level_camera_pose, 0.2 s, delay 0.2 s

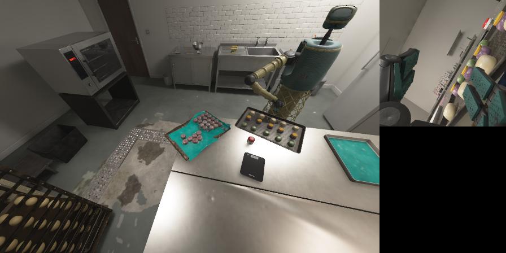R 940 936 1110, -43 -29 -85, -27 95 -18, 78. Base. Camera 1826, -4 73 68, 100 5 0
R735734527457471415473595482078 B500500500

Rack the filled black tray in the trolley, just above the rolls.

R735749529443470423481595477078
